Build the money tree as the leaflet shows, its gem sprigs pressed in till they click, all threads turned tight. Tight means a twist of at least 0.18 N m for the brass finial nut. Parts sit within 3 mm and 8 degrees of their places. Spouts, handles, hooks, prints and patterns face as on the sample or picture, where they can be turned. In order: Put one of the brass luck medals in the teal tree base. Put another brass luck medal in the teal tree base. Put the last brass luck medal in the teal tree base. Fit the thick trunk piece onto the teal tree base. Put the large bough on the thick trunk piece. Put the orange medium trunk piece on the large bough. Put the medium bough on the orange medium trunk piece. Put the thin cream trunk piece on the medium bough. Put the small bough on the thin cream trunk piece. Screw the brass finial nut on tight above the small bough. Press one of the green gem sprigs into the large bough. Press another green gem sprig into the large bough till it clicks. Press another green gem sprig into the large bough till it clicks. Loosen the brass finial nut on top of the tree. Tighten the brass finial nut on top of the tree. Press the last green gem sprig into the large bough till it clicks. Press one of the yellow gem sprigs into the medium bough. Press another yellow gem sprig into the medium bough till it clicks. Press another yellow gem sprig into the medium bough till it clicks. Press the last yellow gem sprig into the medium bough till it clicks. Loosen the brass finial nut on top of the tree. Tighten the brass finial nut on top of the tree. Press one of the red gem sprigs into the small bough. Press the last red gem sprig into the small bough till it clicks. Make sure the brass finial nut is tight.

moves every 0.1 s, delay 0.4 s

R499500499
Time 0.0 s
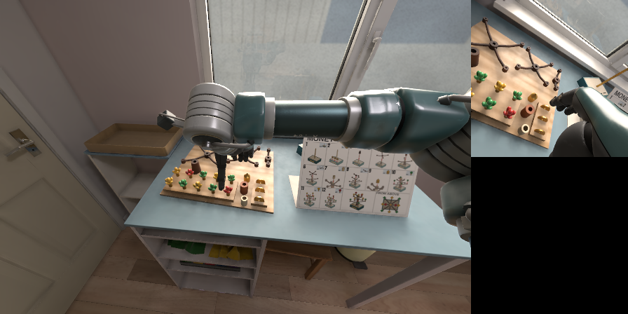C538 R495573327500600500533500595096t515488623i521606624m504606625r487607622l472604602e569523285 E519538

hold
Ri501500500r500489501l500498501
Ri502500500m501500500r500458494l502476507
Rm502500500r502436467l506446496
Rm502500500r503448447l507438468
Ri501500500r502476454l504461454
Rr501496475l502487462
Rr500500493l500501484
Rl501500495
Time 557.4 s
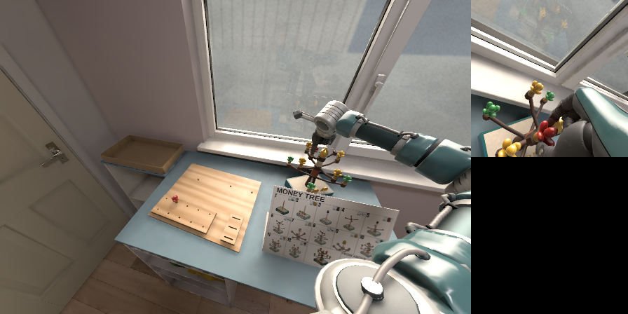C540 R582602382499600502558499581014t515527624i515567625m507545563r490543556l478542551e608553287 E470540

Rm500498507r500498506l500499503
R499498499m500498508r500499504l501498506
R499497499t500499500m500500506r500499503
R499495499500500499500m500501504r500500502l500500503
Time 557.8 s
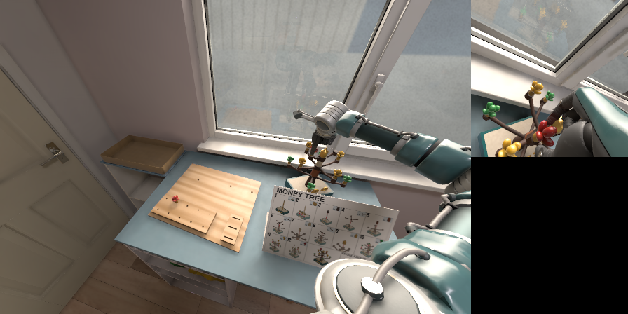C540 R582602382499600502558499581019t515524624i515571625m507545563r490543556l478542551e608553287 E470540

R499493498m500500502r500500502l500500502
R499492498499500499500m499500502r500500502l500500502
R499491499r500500502
R499492499499500500500r500500502
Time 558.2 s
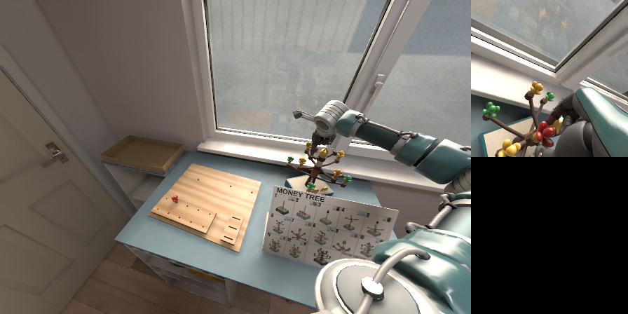C540 R582602382499600502558499581019t515523624i515571625m507543570r490541561l478540556e608554287 E470540

R499494499499500500500r500500502
hold
Rr500499501
hold
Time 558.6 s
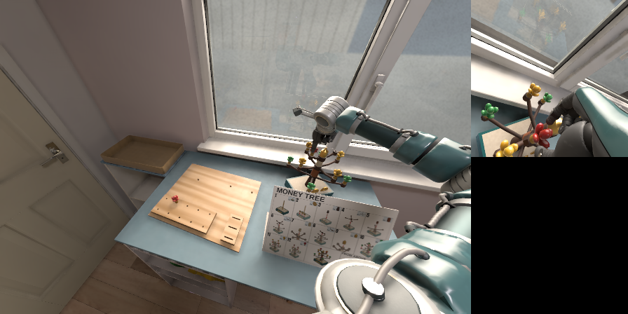C540 R582599383500600501558499581020t514523624i515571625m506543574r490541564l478539559e608554288 E470540

hold
R500501498t501505500i500495500
R499503498t500510500i500490500
R499504498t501511498i501489498m500500499r500500499
R499504498t500500501i500499500m500501500r500500501
R500504498t500502500i500498500
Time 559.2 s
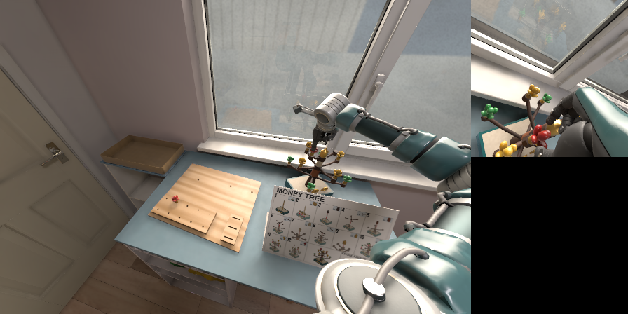C540 R582598383500600500558500581020t514522624i515571625m506543574r490540566l478540559e607554288 E470540

R500504498t501509497i501490497m500500499r500500499
R500505498t503527489i504472488m500500497r500500497l501500498
R499506498t503522492i504477491
R498507498t502519493m500500497r500500497l501501497
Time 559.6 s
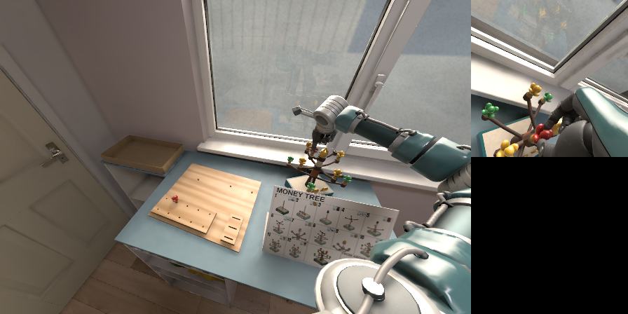C540 R582599383500600500558500581006t515532623i516562624m506543574r490540565l478540559e607554288 E470540

R498509498t503523491i501475489m500500497r500500497
Rt504524490i501474488m500500497l501500498
Rt504521492i501477490m500500497r500500497l500500498
Rt505518493i503480492m500500497l500500498
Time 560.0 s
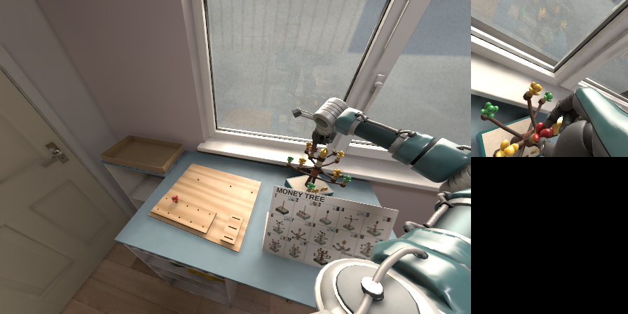C540 R582601383500600501558499581003t515534623i518560625m506544572r490540564l479540558e608554288 E470540

Rt505515495i503483494m500500497r500501497l500500498
Rm500500497r500501497l500501498
R498510499t504518494i502480492m500500497l500501498
R498512499t505520493i503479491m500501498r500501498l500501498
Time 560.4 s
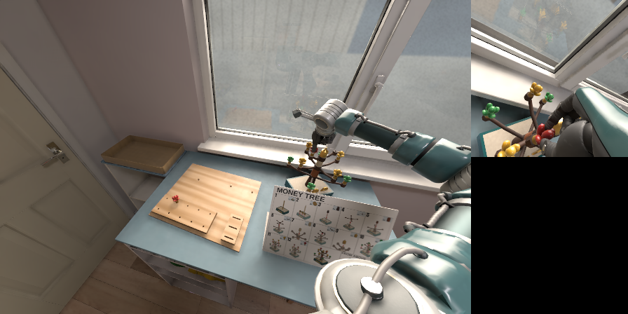C540 R583601383500600502558499581003t512534623i516560625m506544568r490540561l479540555e608554289 E470540

R498513499m500501498r500501499
R499515499498500499500t505520492
R498517499t504521491i502478490r500502499
R498518499t503523491i501476489
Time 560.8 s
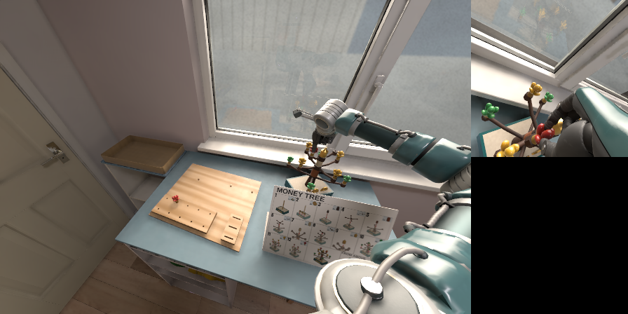C540 R583601384500600502558499581003t513534623i517560625m506544565r490541558l478541553e608554289 E470540

Rt504525490i502474488
Rt506527489i504473487
hold
hold
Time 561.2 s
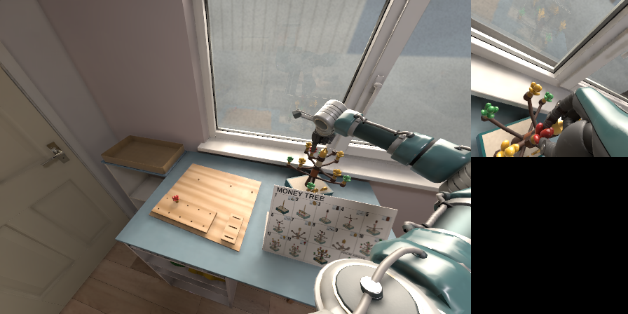C540 R583602384500600502559498581003t514534623i519559625m506545563r490542557l478541551e608554290 E470540

R498516499497503499500
R498515499497505499500t506526490i504474488r499500500
R498515498498507499500
R498514498498507499500
